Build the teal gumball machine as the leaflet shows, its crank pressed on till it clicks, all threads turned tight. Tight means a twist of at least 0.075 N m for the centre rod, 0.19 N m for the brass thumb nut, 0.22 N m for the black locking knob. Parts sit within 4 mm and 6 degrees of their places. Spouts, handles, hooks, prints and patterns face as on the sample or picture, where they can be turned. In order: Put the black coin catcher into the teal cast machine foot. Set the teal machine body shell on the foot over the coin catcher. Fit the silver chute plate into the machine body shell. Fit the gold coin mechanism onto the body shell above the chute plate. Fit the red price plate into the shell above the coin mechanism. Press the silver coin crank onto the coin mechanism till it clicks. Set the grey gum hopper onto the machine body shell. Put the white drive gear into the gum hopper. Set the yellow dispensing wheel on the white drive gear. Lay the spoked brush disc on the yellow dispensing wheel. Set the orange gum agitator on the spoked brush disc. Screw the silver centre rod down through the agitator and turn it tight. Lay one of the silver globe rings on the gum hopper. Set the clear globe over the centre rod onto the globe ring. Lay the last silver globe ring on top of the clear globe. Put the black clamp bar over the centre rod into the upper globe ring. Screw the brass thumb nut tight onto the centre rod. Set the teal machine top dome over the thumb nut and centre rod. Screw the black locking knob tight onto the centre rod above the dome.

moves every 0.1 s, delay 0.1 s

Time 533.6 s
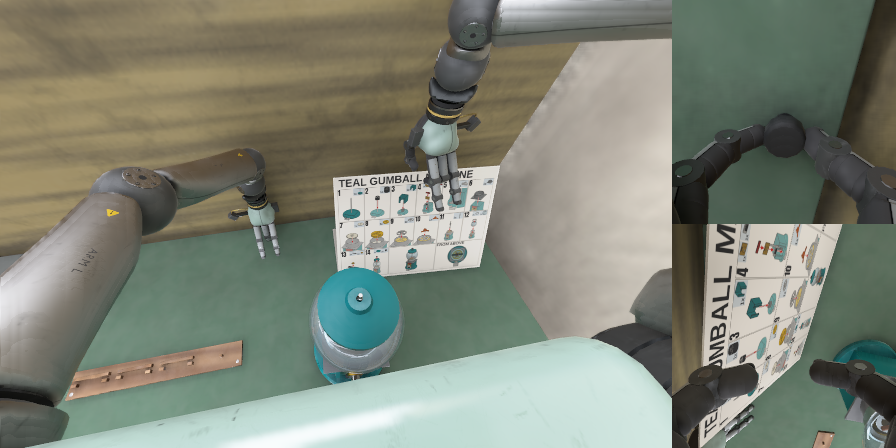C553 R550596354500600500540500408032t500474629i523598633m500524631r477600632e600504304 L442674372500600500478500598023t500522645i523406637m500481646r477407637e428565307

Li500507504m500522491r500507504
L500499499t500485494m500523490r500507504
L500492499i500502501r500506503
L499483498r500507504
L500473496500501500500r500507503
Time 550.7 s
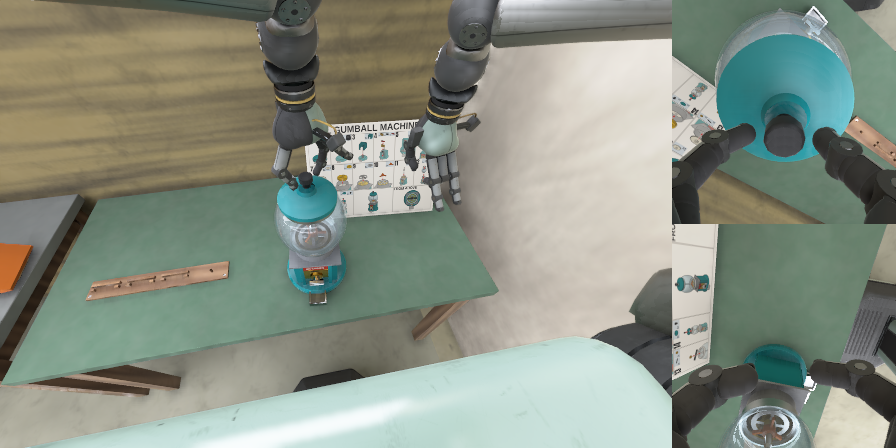C553 R550596354500600500540500408032t500474629i523598633m500524631r477600632e600504304 L485583342500600500441500419041t500530646i523400632m500472646r477399631e431496291

L500500498500449500500e497507505
L499500498500469500500
L499501499501489500500
hold
L500500498500500500500
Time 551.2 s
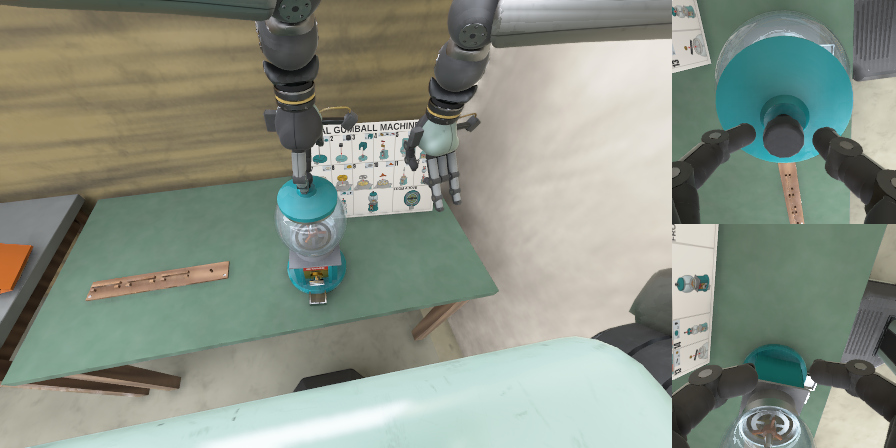C553 R550596354500600500540500408032t500474629i523598633m500524631r477600632e600504304 L485583342500600500496500400041t500530646i523400632m500472646r477399631e430498293

Lt500497499i500497498m500501500r500498498
Lt500494499m500505500
L500501499500501500500
L500501499500502500500t500495500m500505500r500498498
L500501499500503500500t500495500m500505500
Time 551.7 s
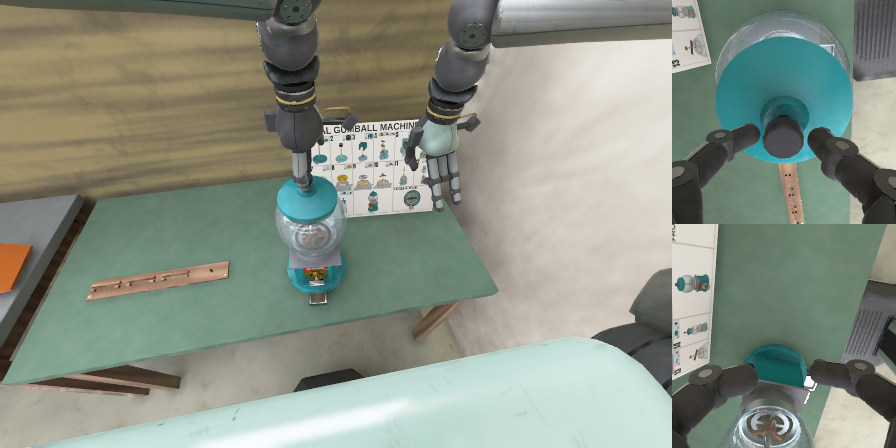C553 R550596354500600500540500408032t500474629i523598633m500524631r477600632e600504304 L485583342500600500495500400031t500525645i523398629m500476646r477400631e430497293

L499500499500504500500t500495500m500505500
L499500499500507500500t500495500m500505500
L499501499500512500500t500499500m500501500
L499501499500518500500t500494498i500502502m500509497r500499499
L499501499500529500500t500489496i500506505m500518493r500502501
